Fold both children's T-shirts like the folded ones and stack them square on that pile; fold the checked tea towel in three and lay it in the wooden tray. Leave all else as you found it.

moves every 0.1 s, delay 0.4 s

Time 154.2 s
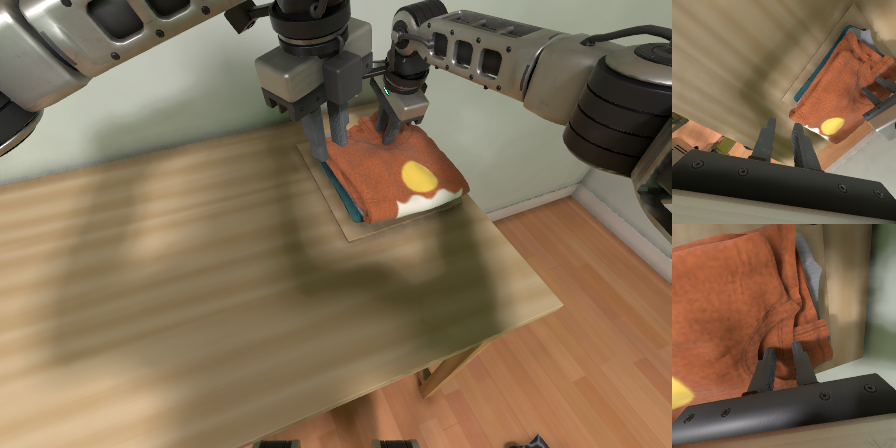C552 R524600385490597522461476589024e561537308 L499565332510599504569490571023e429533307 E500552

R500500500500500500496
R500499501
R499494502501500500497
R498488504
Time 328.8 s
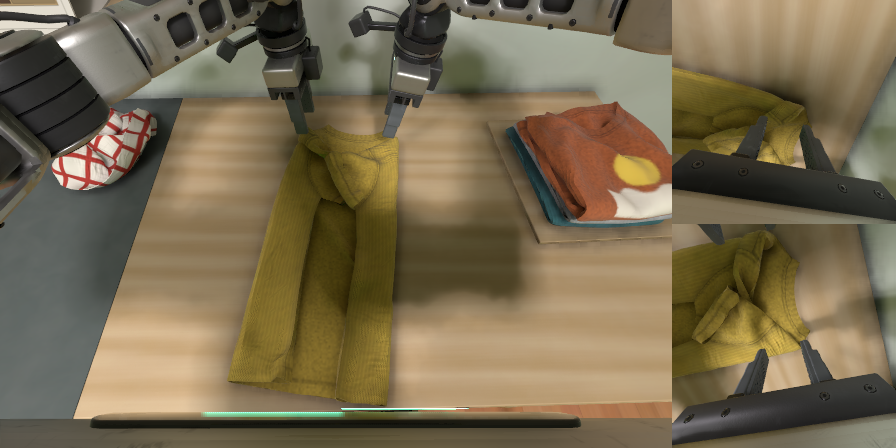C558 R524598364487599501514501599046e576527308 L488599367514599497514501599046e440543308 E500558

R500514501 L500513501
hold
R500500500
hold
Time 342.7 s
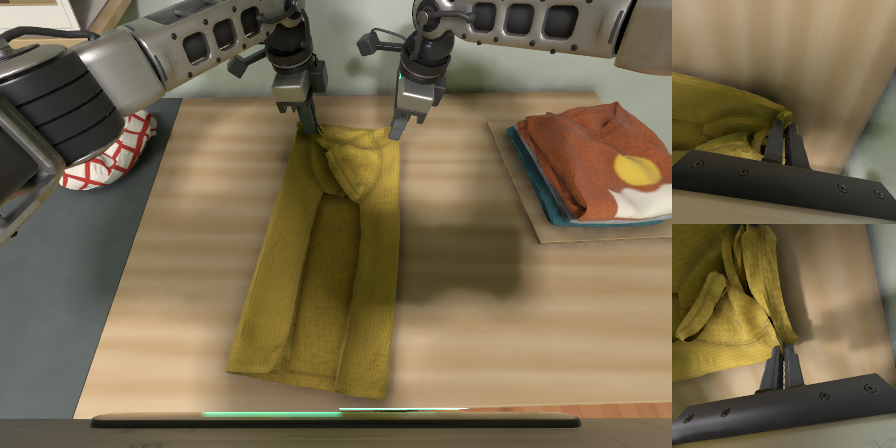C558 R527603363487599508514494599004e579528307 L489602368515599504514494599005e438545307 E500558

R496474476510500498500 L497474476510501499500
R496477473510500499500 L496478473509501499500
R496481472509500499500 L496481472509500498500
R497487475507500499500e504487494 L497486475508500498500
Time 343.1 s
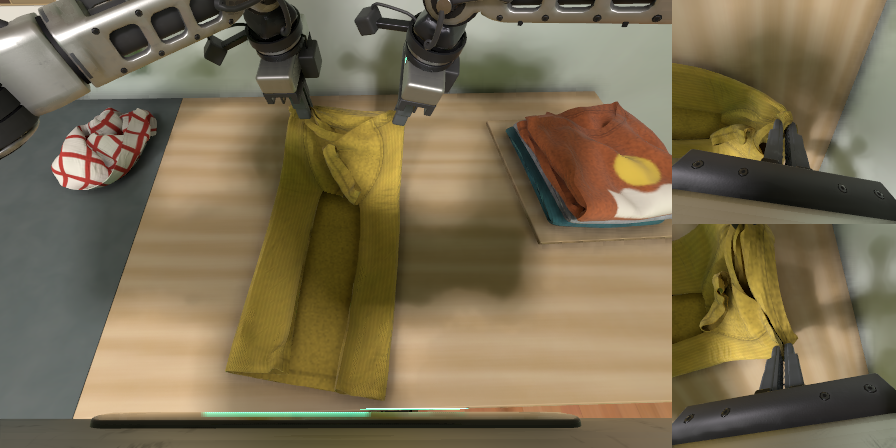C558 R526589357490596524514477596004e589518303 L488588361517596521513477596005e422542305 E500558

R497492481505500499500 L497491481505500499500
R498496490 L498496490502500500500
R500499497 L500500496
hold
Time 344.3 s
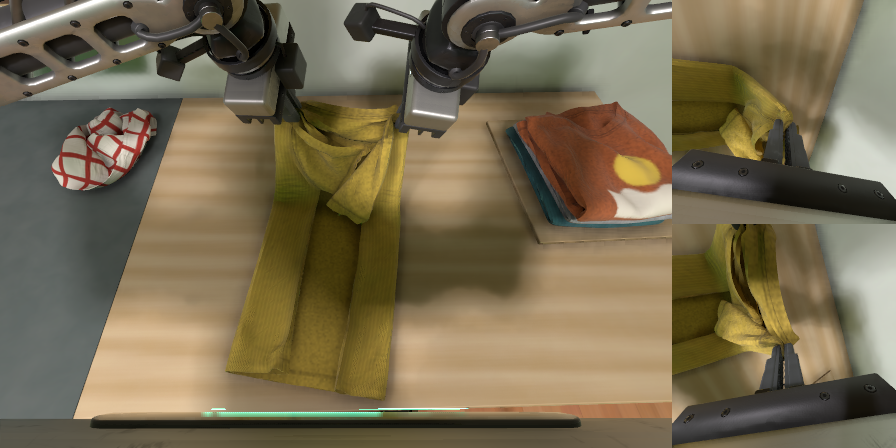C558 R523576340492590543513458590004e595508298 L486576344520590539512458590005e408540299 E500558

B444500499
B446500499
B453500499
B465500499
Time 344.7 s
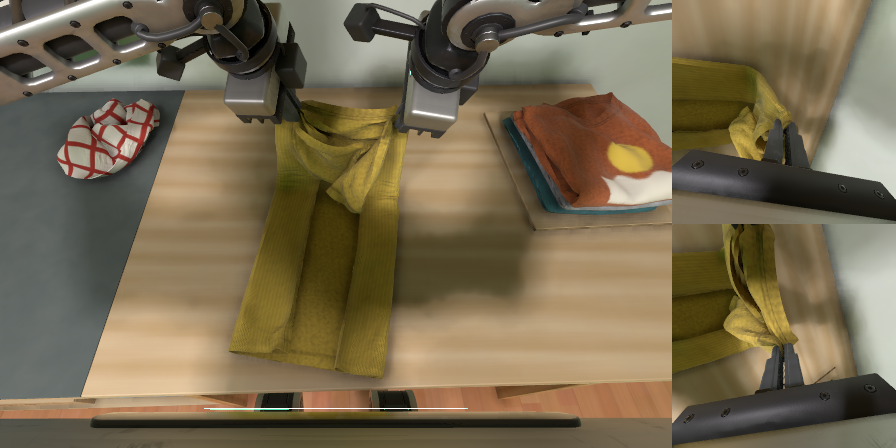C558 R523576340492590543513458590004e595508297 L486576344520590539512458590005e408540298 E500558

B481500500
hold
hold
hold
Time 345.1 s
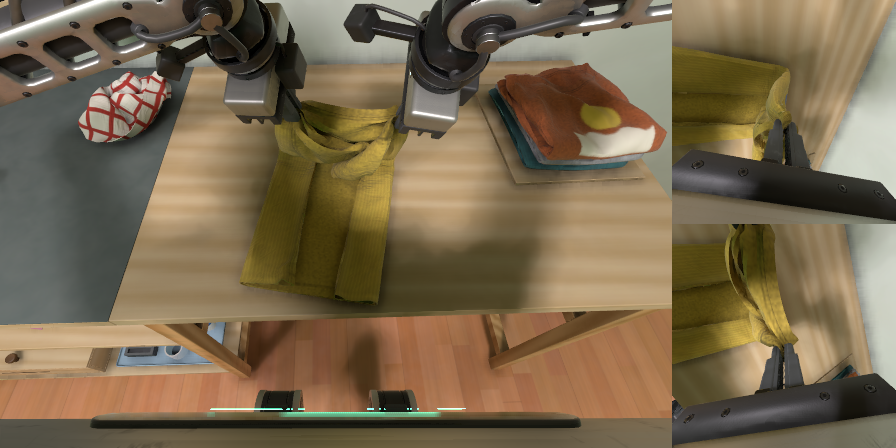C558 R523576340492590544513457590004e595508298 L486576345520589540512457589005e408540299 E500558

hold
hold
hold
hold
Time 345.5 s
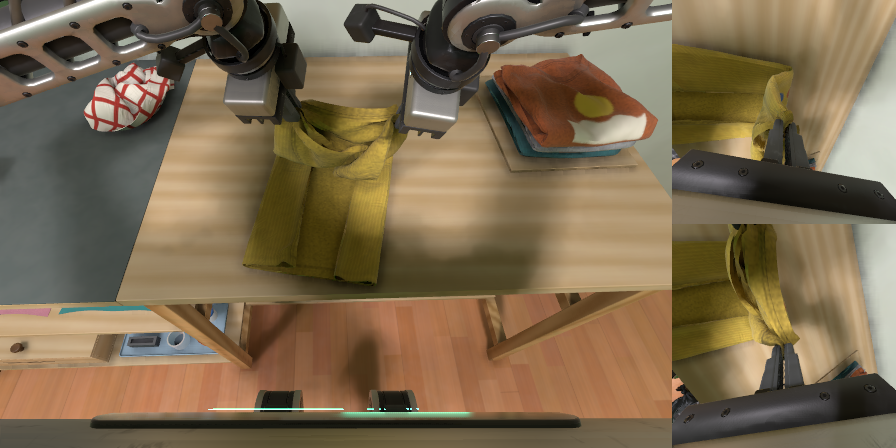C558 R523576340492590543513458590004e595508297 L486576344520590540512457590005e408540298 E500558

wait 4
R493500497501500500500 L493501497501501500500
R486501494503500500500 L486502494503502501500
R481504490504500499500 L482504490504504501500
R481507487504500499500 L482507487505504502500
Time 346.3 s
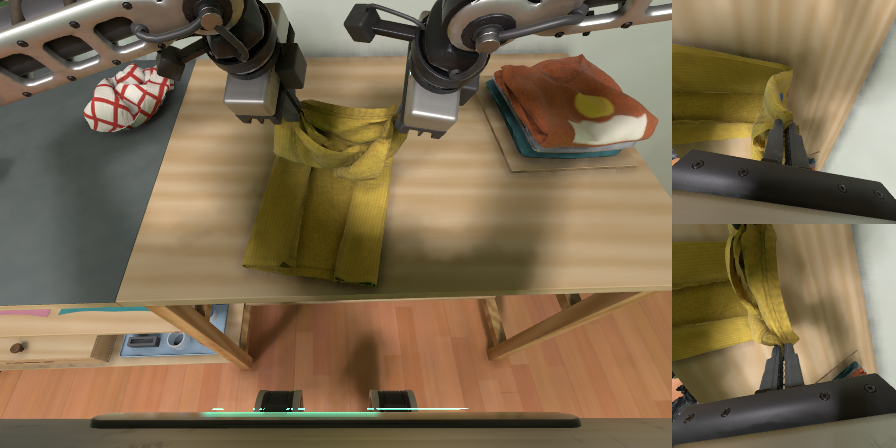C558 R523576340492590543513458590004e595508297 L486576344520590540512457590005e408540299 E500558

R487511483505500499500 L487511484506504502500
R493514479505500500500 L493515480505504502500
R497517477505500500500 L498518477505504502500
R498520477504500499500 L499519476505504501500
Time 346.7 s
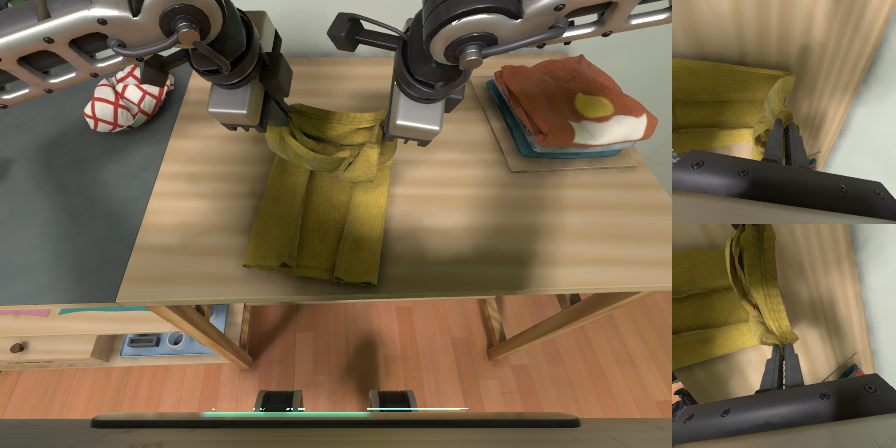C558 R518577338493588546513455588004e591508300 L481577342520588542516454588005e403540295 E500558

R498521479504500499500 L498520478505504501500
R498521481504500499500e486514507 L497521480505503501500
R498522482504500499500e485514508 L497522482505503501500e493510488
R498523483504500499500 L498522483505503501500e495510489
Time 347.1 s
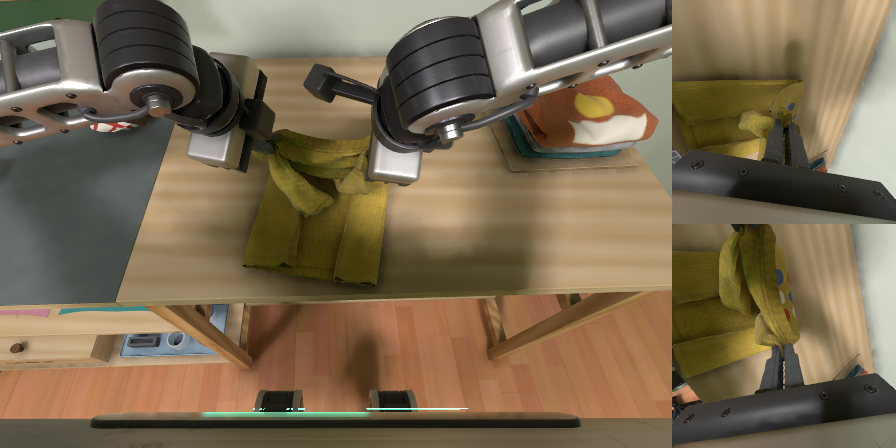C558 R514582330493585553512448585004e586511303 L477583334521585548522448583005e397543289 E500558

R498523484504500500500 L498523485505502501500e496511489
R498524485503500500500 L498525486504502501500
R498521489502500499500 L498521489503502501500
R499516493502500499500 L499516492502502501500
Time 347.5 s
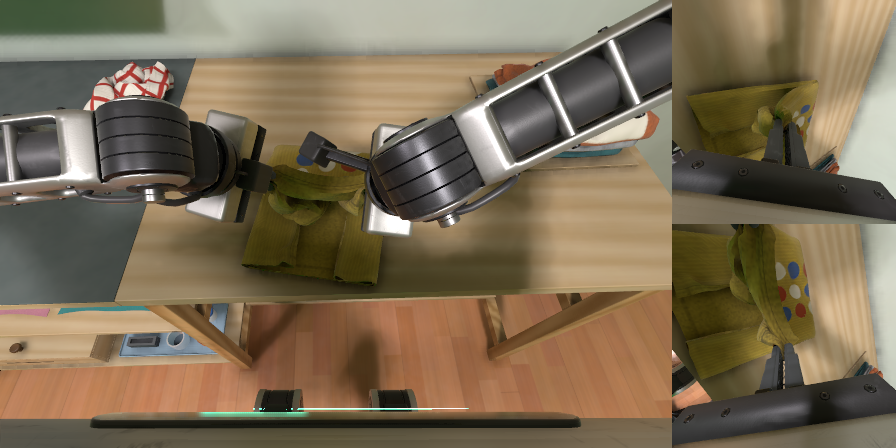C558 R514591321494582558511443582004e580517306 L476591325522582553527442577005e393548284 E500558

R500509496 L499508496
hold
R500500500 L500500500
hold
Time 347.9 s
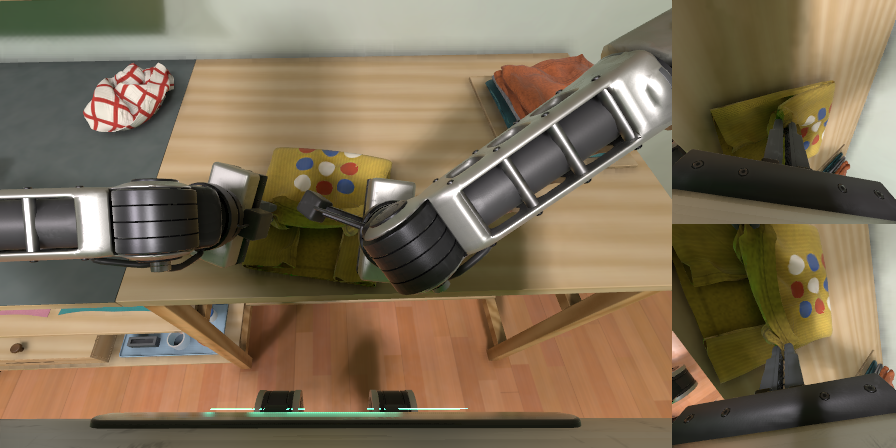C558 R513601315495579561511439579004e574526308 L476601319523579558530438573005e392554279 E500558

hold
hold
L500500501
hold
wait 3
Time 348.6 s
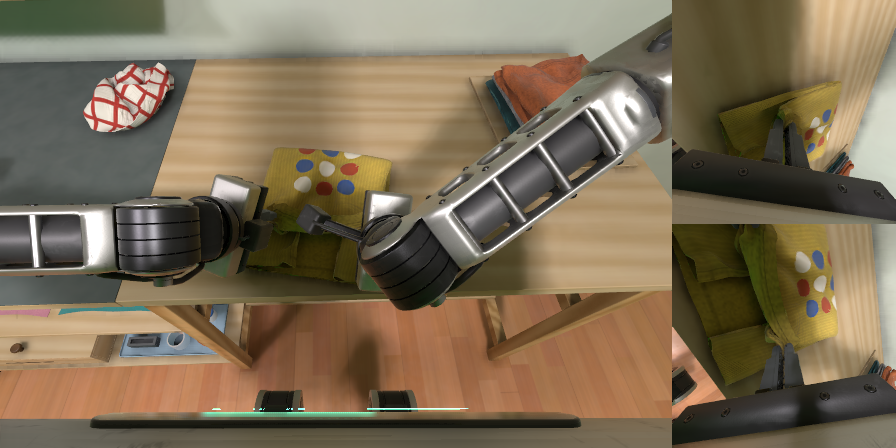C558 R513604314495578562511439578004e573528309 L475604318523578558531438572005e391555278 E500558

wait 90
B492500500
B483500500
B479500500
B487500500
hold
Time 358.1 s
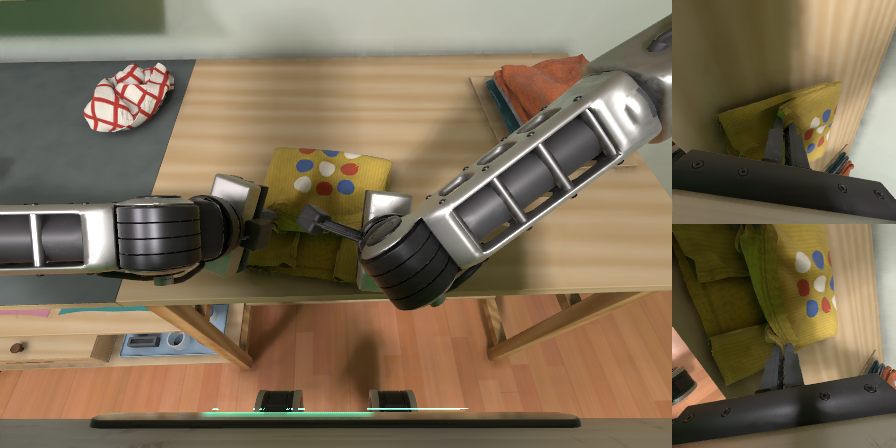C558 R513604314495578562511439578004e573528309 L475604318523578558531438572005e391555278 E500558

hold
hold
hold
hold
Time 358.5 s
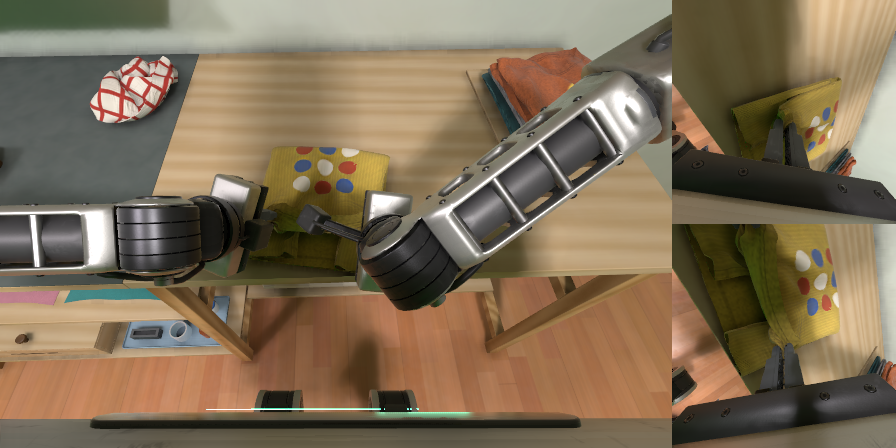C558 R513603314495578562511438578004e573528309 L475603318523578558531437572005e391555279 E500558

hold
R499502500 L499502500
R498504500 L497504499
R497506500 L497506499
R497505500 L497505500
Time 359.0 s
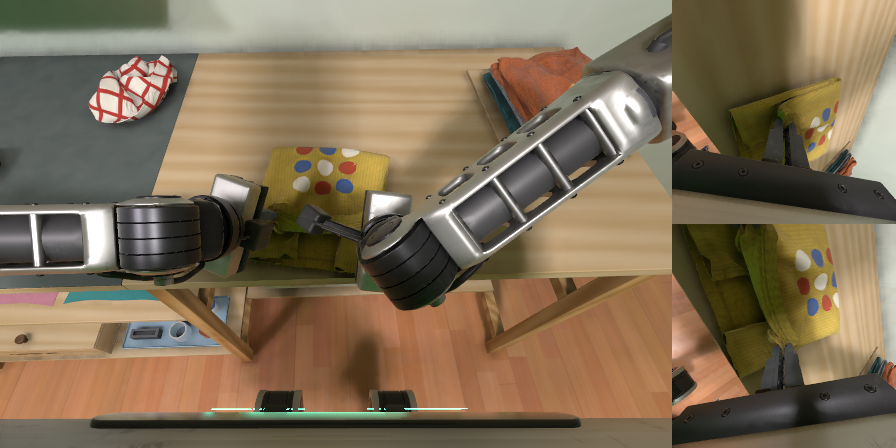C558 R513604314495578562511439578004e573528309 L475604318523578558531438572005e391555278 E500558

L498503500
R500501500
hold
hold
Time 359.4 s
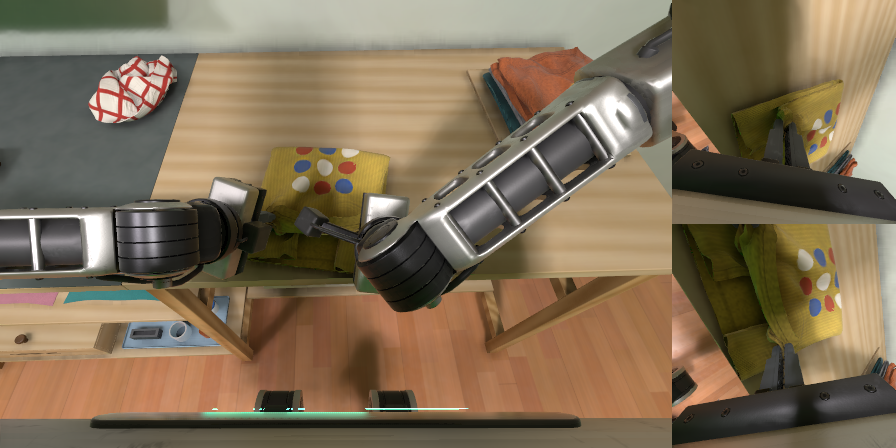C558 R512605314495578562511439578004e572529309 L475605318523578558531438572005e391555277 E500558

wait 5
R500500500500500500516 L500501500500500500515
hold
hold
hold
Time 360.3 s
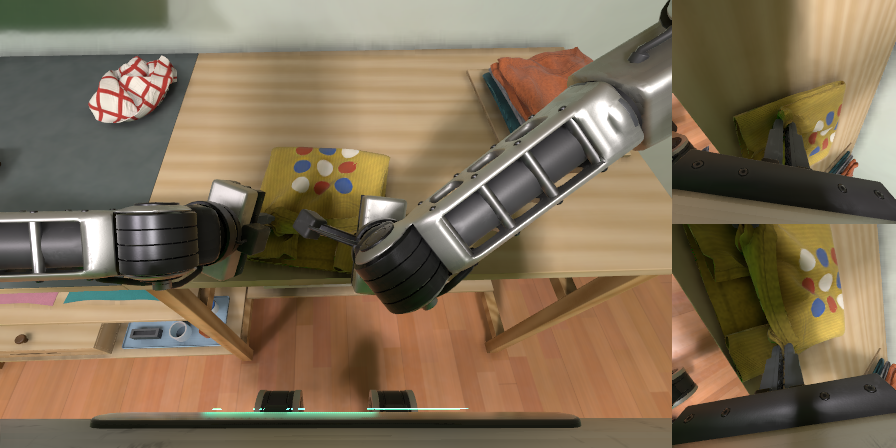C558 R511606314495578562511439578004e572530309 L474606318523578558531438572005e390555277 E500558

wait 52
R499499496496500501500 L500498496496500501500
R499498492491500502500 L499497491491500502500
R498497487487500502500 L498497486487499502500
R497497482484500502500 L497497482484500503500
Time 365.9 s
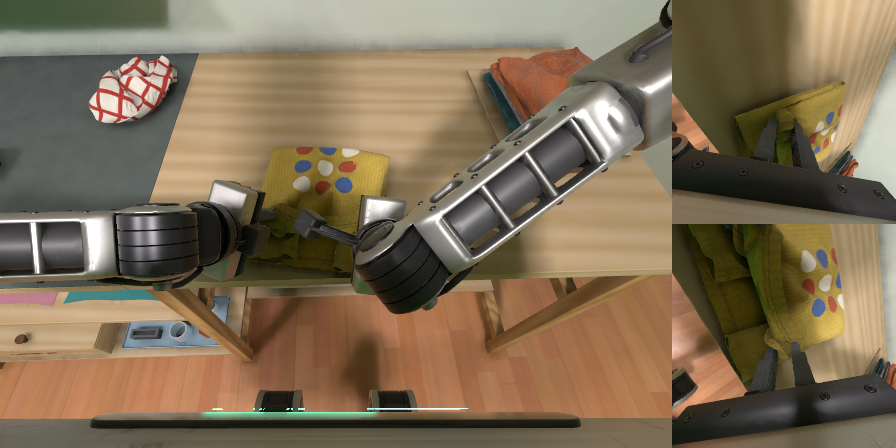C558 R511606314495578562511439578020e572530309 L474606318523578558531438572020e391555277 E500558

R496496479483500503500 L497497479483500503500
R497496478484500503500 L497496479484500502500e500490506
R500492483488500502500 L496491484488501502500
R502487489491500501500 L495487489492502502500
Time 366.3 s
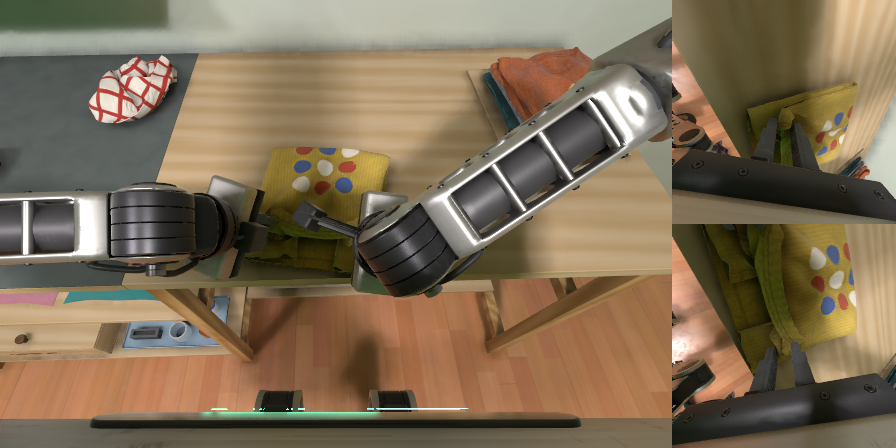C558 R511605309493586550512451586020e575528308 L473605313520586546532450580020e391554278 E500558

R502485493494500501500 L496486494494502502500
R501487496496500500500 L497487497496502501500
R501492498497500500500 L499492499
R500497500499500500500
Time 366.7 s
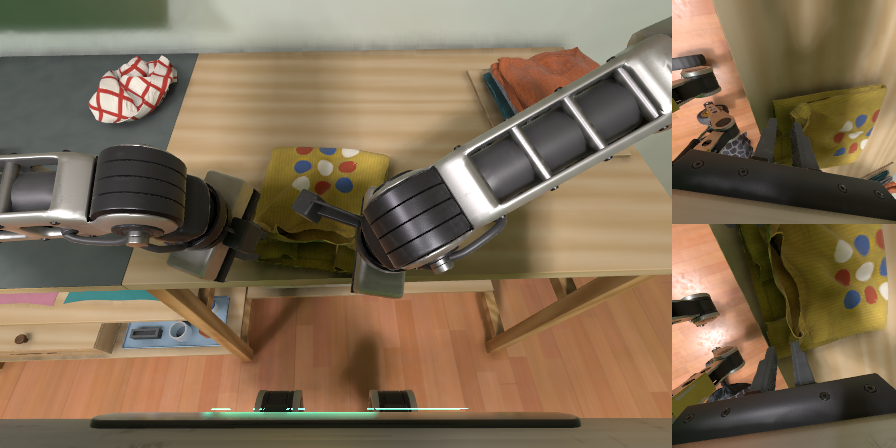C558 R510602302490594531514470594020e579526307 L472602306518595528534468588020e391549281 E500558

L500500500499500500500
hold
hold
hold
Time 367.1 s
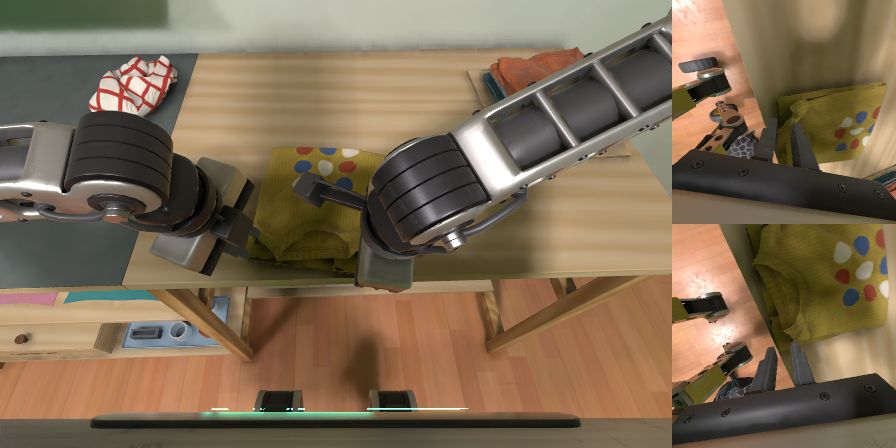C558 R511597300489596526514476596020e582522306 L471597304517596523537473589020e390546282 E500558

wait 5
R500498504499496499540e499493499 L494497503500502501530
R499495507499492497540 L486493505499504502500
R498491511498488496540 L478490507499507502500
R497489513498485495540 L475488509498508503500
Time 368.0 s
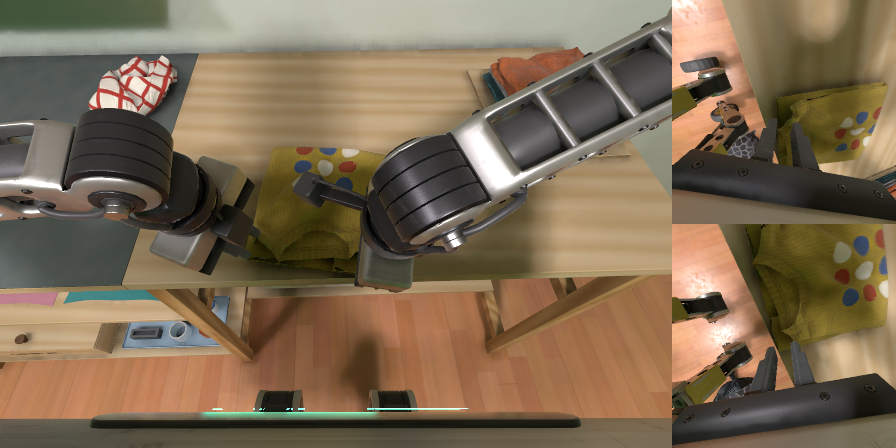C558 R511597300490596526514476596020e582522306 L471597304517596522537473589020e390546282 E500558

R497490514497483495532 L474487509498509503500
R496492514497483495500 L476488510498509503500e488483487
R496495513498483495500 L479490510498509503500
R495498513498483495500 L482492511498509503500
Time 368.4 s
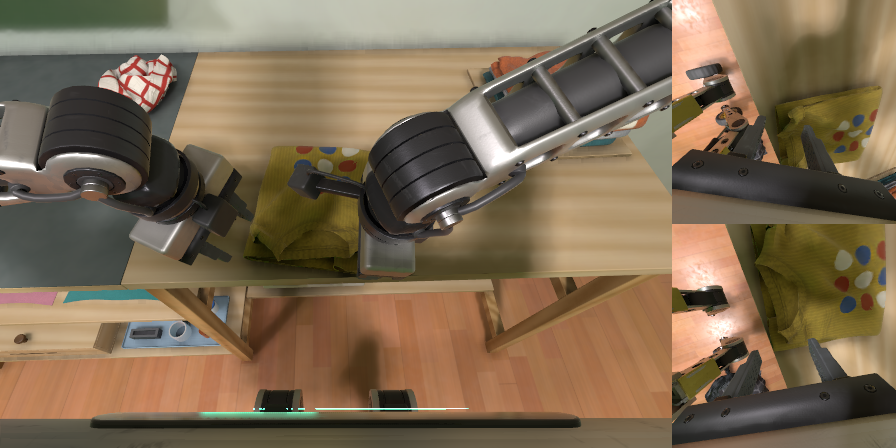C558 R510595303491597523502477597065e582518306 L466594306516597520542475587050e386543278 E500558

R494500513498483496500 L484493511499510503500
R493500513498483497500 L485493510499510502500
R492500513498482497500 L487493510499509502500
R492500513498482497500 L488494510500509502500
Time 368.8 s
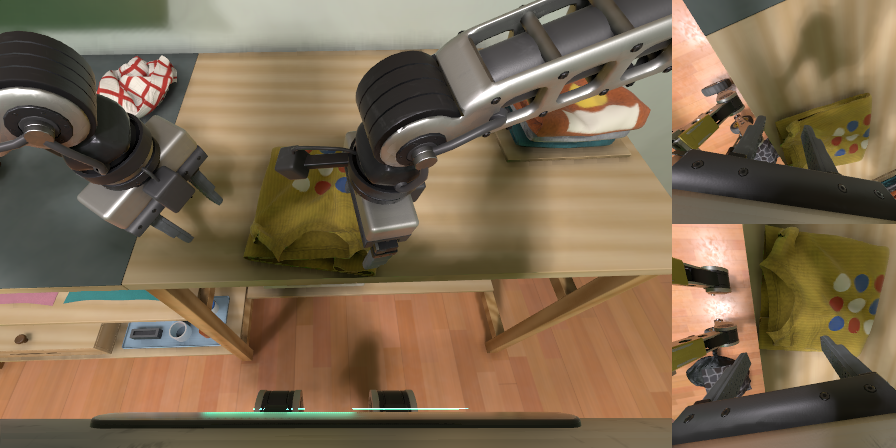C558 R509592309493598517477481595097e581514306 L455590310514598515555480581050e382537273 E500558

R492501513498483498500 L488494510500510502500
R491501512498483498500 L488494509499510502500
R491501512498483497500 L489495510499510502500
R491501512498482497500 L490495510499510502500
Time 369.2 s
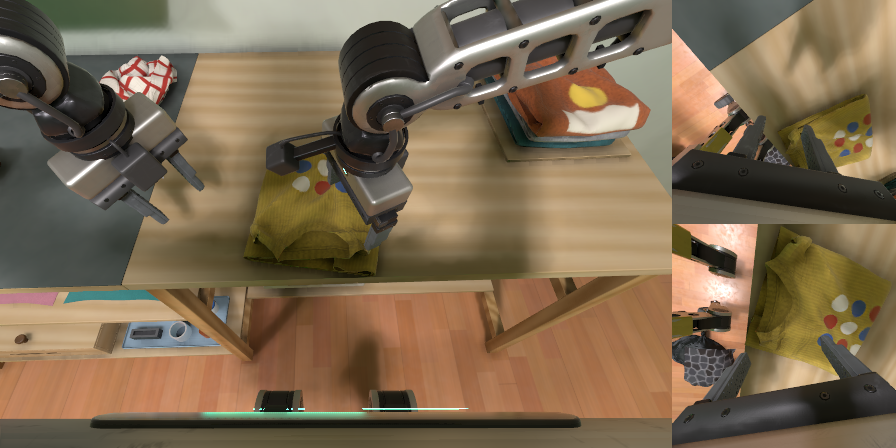C558 R506592314494599512452486587097e577514307 L449587315513599511566483573050e380534271 E500558

R492501512498482497500 L490495510500509503500
R492501512498483497500 L490495511500509503500
R492501512498483498500 L490495511499509502500
R493501511498482498500 L490495512499510502500
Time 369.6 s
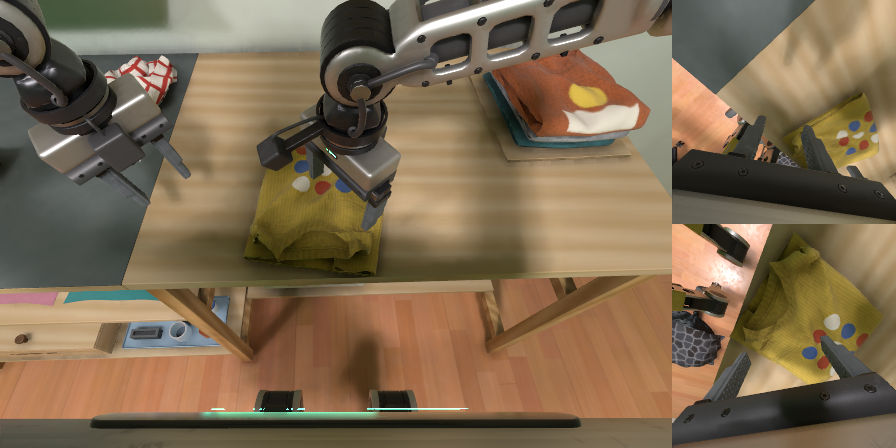C558 R502592320496600508431491572097e573516308 L444584319512599508577486562050e380533271 E500558

R494502510499483498500 L489495513500511502500
R494503509499483498500 L489494514500513502500
R495507509499484499500 L489494516500515503500
R495510508499485499500e491505501 L489494517500516503500
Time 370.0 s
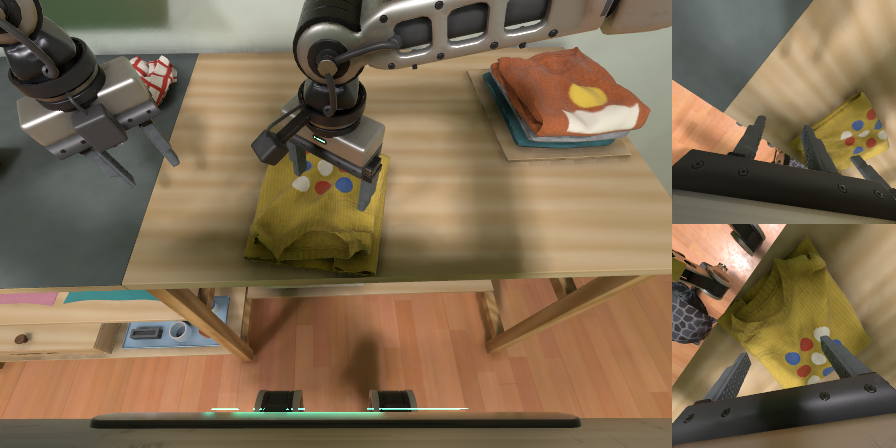C558 R498593325498600504415497552097e568518309 L439582324509599506585489551050e381532272 E500558

R496510507499487500500e492504501 L491496515500514502500
R497507505499490500500 L492497511500510501500
R499504502500495500500 L496498506500506501500
R500502500
